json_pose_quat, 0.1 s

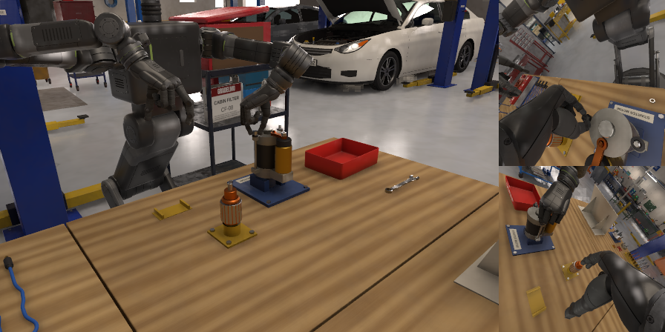R 404 -246 1080, 0 0 -100, 86 50 0, 93, tips 15 -7 124, 23 101 125, 6 101 126, -10 40 66, -21 39 60. L 457 2 997, -1 -1 -100, 75 66 -2, 4, tips 15 -32 125, 16 -59 126, 6 -43 74, -10 -40 66, -21 -39 59. Base. Camera 1148 -737 1312, -64 66 -39, 72 69 -2
{"right": {"position": [0.404, -0.246, 1.080], "rotation": [0.003, -0.498, -0.867, -0.001], "gripper": 0.093, "thumb": [0.015, -0.007, 0.124], "index": [0.023, 0.101, 0.125], "middle": [0.006, 0.101, 0.126], "ring": [-0.010, 0.040, 0.066], "little": [-0.021, 0.039, 0.060]}, "left": {"position": [0.457, 0.002, 0.997], "rotation": [0.004, -0.410, -0.912, 0.007], "gripper": 0.004, "thumb": [0.015, -0.032, 0.125], "index": [0.016, -0.059, 0.126], "middle": [0.006, -0.043, 0.074], "ring": [-0.010, -0.040, 0.066], "little": [-0.021, -0.039, 0.059]}, "base": [0.000, 0.000, 0.000]}

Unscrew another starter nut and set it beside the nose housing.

{"right": {"position": [0.403, -0.245, 1.081], "thumb": [0.015, -0.008, 0.124], "ring": [-0.010, 0.040, 0.067]}, "left": {"position": [0.457, 0.003, 0.998], "rotation": [0.002, -0.419, -0.908, 0.001], "gripper": 0.000, "thumb": [0.015, -0.033, 0.125], "index": [0.016, -0.055, 0.126], "little": [-0.022, -0.039, 0.060]}}
